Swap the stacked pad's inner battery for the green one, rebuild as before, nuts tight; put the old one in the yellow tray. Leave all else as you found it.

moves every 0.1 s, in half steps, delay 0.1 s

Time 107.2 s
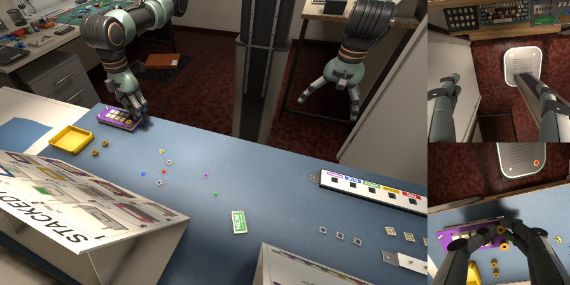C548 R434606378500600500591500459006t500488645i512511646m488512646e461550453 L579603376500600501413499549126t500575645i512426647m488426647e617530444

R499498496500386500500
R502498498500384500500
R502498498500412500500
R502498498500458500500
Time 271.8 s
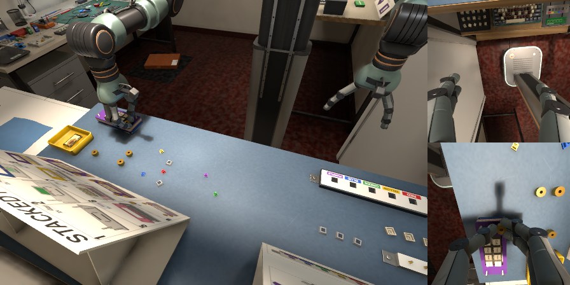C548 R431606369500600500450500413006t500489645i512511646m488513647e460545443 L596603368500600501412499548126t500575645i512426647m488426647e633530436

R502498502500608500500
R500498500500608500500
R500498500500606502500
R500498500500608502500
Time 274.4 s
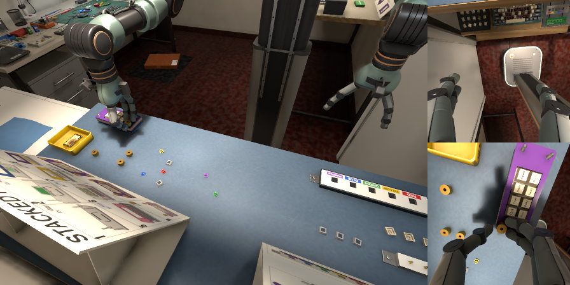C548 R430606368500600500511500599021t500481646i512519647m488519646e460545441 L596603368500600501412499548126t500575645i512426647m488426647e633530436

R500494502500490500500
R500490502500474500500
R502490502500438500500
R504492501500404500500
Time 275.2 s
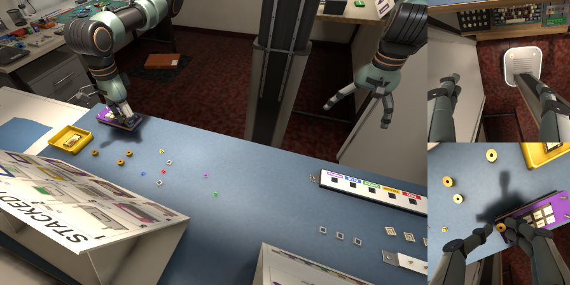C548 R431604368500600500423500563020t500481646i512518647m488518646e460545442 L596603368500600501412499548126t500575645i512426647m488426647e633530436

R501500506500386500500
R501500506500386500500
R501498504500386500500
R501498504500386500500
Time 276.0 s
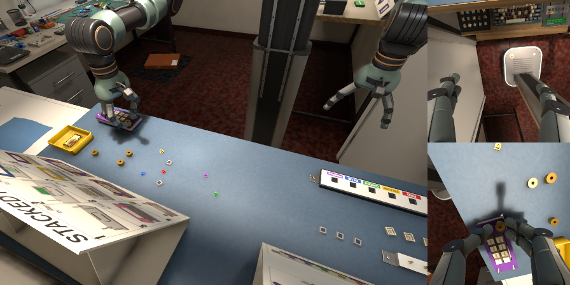C548 R431604369500600500450500414020t500481646i512518647m488518646e459545443 L596603368500600501412499548126t500575645i512426647m488426647e633530436

R498500500500386500500
R498498500500384500500
R496498501500386500500
R498498500500386500500
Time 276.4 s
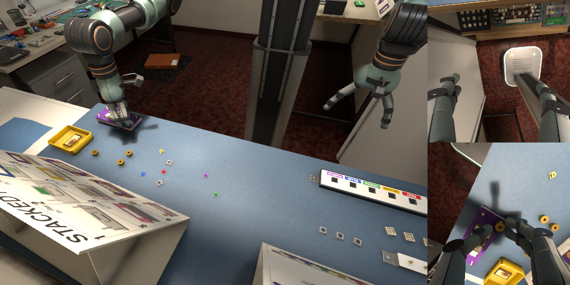C548 R430604369500600500534500406020t500481646i512518647m488518646e459545443 L596603368500600501412499548126t500575645i512426647m488426647e633530436

R498498498500386502500
R498498498500384502500
R500498498500386500500
R502498498500388500500
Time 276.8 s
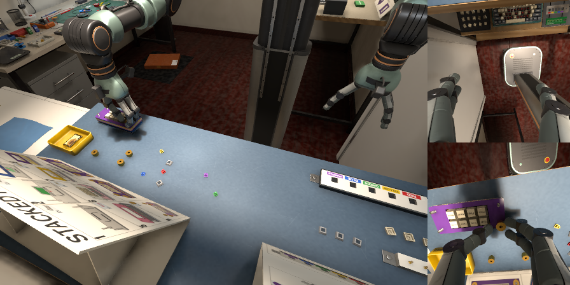C548 R430604369500600500594500465020t500481646i512518647m488518646e459544443 L596603368500600501412499548126t500575645i512426647m488426647e633530436

R502500498500384500500
R502502498500392500500
R502506498500432500500
R502508500
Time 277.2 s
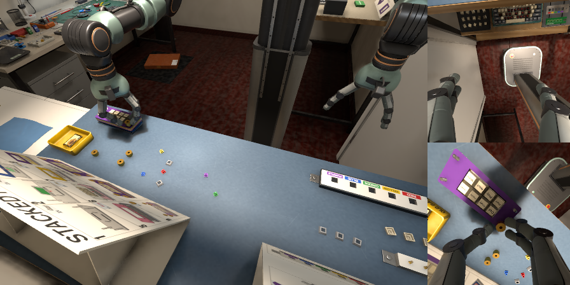C548 R430605368500600500591500542020t500481646i512518647m488518646e459545442 L596602368500600501412499548126t500575645i512426647m488426647e633530436

hold
R500500502500500500500
hold
hold
Rt500504500i500496500m500496500
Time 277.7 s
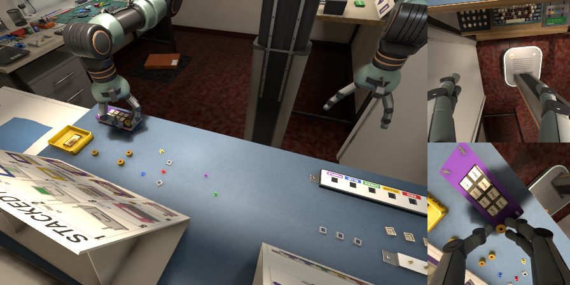C548 R430606368500600500589500546020t500481646i512518647m488518646e459545442 L596602368500600501412499548126t500575645i512426647m488426647e633530436

Rt500505500i500495500
Rt500505500i500495500m500495500
Rt500505500i500495500m500495500
Rt500505500i500499500m500495500
Rt500505500m500501500
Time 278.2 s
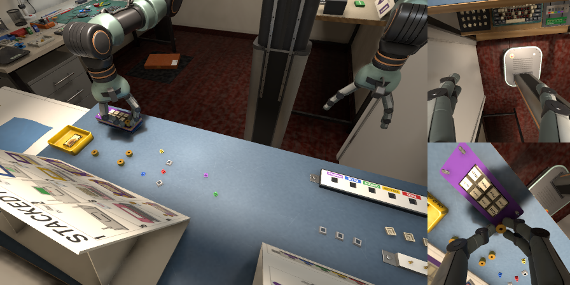C548 R430606368500600500589500546010t500487646i512514647m488514647e459545442 L596603368500600501412499548126t500575645i512426647m488426647e633530436

R500500500t500503499i500496499m500497499
Rt500508496i500491497m500493497
Rt500513493i500486495m500487495
Rt500514493i500486494
Rm500488495
hold
Ri500487495
hold
R500498500500508502500
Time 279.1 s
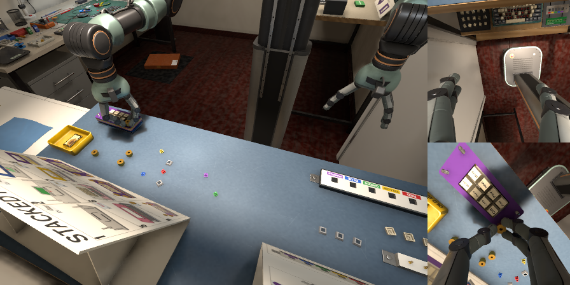C548 R430606368500600500589500546005t500489645i512512647m488512646e459545442 L596602368500600501412499548126t500575645i512426647m488426647e633530436

R500498502500544500500
R500498502500584500500
R501498504500606500500
R501498504500610500500
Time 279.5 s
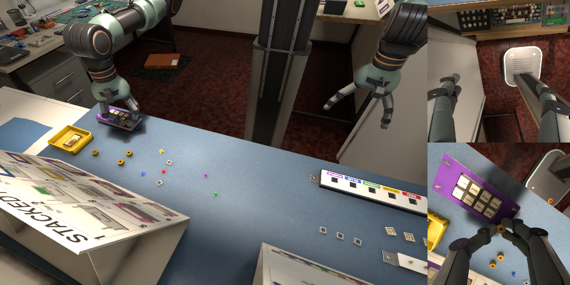C548 R430606369500600500599500515005t500489645i512512647m488512646e459545442 L596602368500600501412499548126t500575645i512426647m488426647e633530436

R503498504500608500500
R503498504500606500500
R502498502500608500500
R504498501500608502500
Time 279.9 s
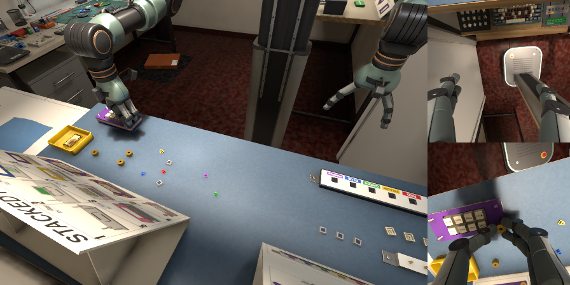C548 R430606369500600500579500438005t500489645i512512647m488512646e459545443 L596602368500600501412499548126t500575645i512426647m488426647e633530436

R504498501500610502500
R504498501498608500500
R504498501498606500500
R504498501500606500500
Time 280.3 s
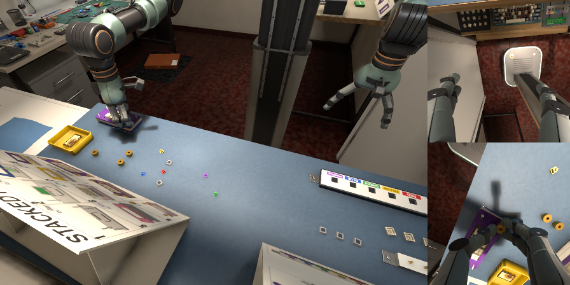C548 R430606369500600500508500400006t500489645i512512647m488512646e460545443 L596602368500600501412499548126t500575645i512426647m488426647e633530436

R504498499500610500500
R504498499500606500500
R504498499500608500500
R502498498500606500500
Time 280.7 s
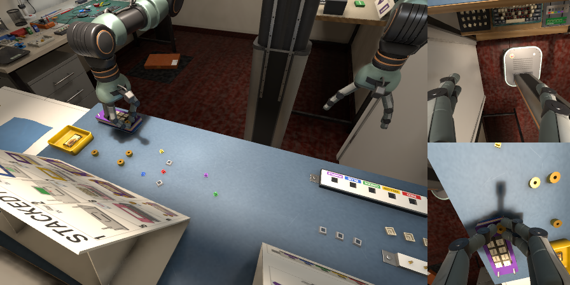C548 R431606369500600500433500426005t500489645i512512647m488512646e460545443 L596602368500600501412499548126t500575645i512426647m488426647e633530436

R502498498498608500500
R502498498498608500500
R502498498500610500500
R500498498500608500500
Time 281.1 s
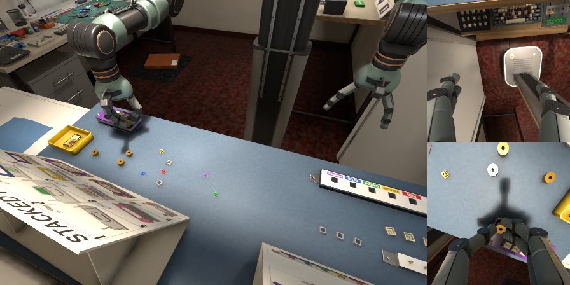C548 R431606369500600500400500498005t500489645i512511646m488512646e460545442 L596602368500600501412499548126t500575645i512426647m488426647e633530436

R500498498500610500500
R500498498500608500500
R498498500500606500500
R498498500500602500500
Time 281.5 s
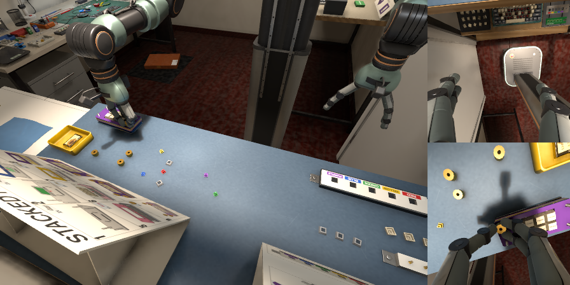C548 R431606368500600500430500571005t500489645i512511646m488512646e460545442 L596603368500600501412499548126t500575645i512426647m488426647e633530436

R502498502500486500500t500515493i500489496
R502498502
hold
hold
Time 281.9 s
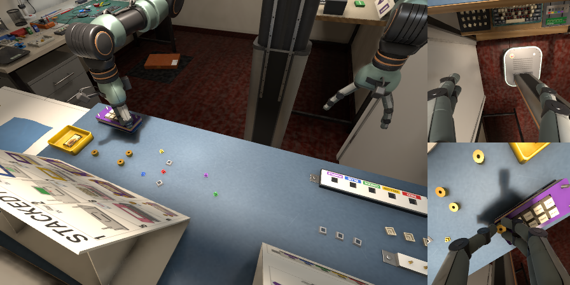C548 R431606368500600500441500581005t500489645i512512647m488511646e460545441 L596603368500600501412499548126t500575645i512426647m488426647e633530436

hold
Rt500512494i500490496m500492497
Rt500505498i500496499m500497499
Rt500499500i500501500m500501500
Rt500498500i500502500m500502500
Rt500497500i500503500m500503500
Rt500496500i500504500m500504500
Rt500494500i500505500m500506500
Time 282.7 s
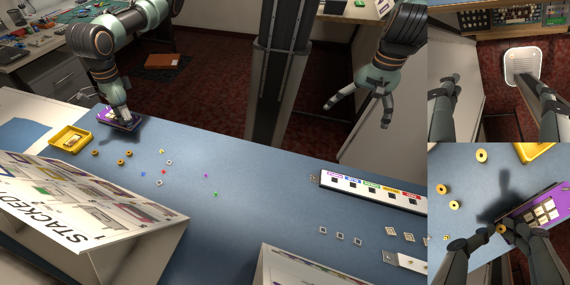C548 R431606368500600500440500580011t500486645i512515647m488514646e460545441 L596603368500600501412499548126t500575645i512426647m488426647e633530436

Ri500503499
Rt500497500m500502500
hold
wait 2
R502486502
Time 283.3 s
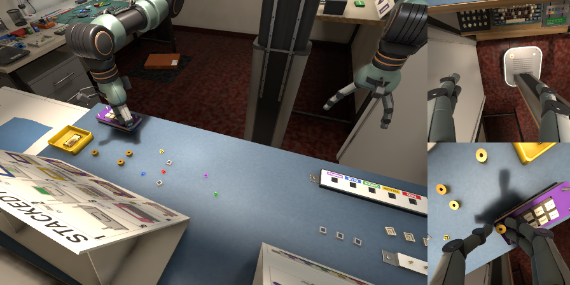C548 R431606368500600500440500580021t500481646i512518646m488518646e460545441 L596603368500600501412499548126t500575645i512426647m488426647e633530436

R502472500500496500500
R501468496500480500500
R502472489500460500500
R503482485500432500500
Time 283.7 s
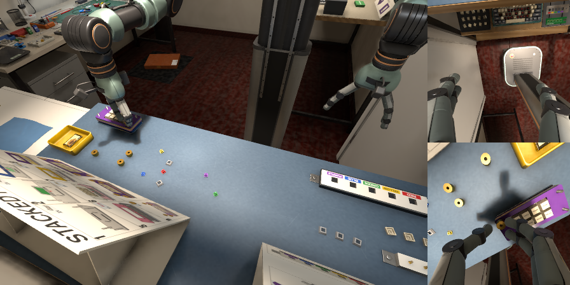C548 R431602367500600500435500576020t500481646i512518646m488518646e459545441 L596602368500600501412499548126t500575645i512426647m488426647e633530436

R505490483500408500500
R503496481500402500500
R502498479500400500500
R505500481500398500500
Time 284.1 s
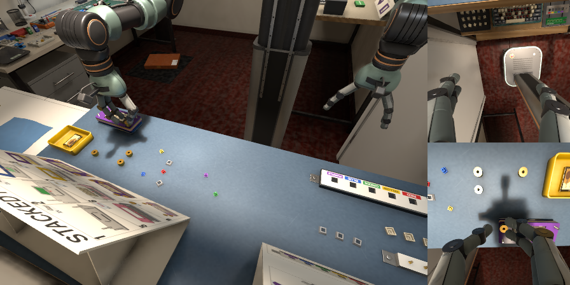C548 R431599363500600500403500524021t500481646i512518646m488518646e460545437 L596603368500600501412499548126t500575645i512426647m488426647e633530436

R505498481500398500500
R504498479500398500500
R504498479500398500500
R502498479500398500500
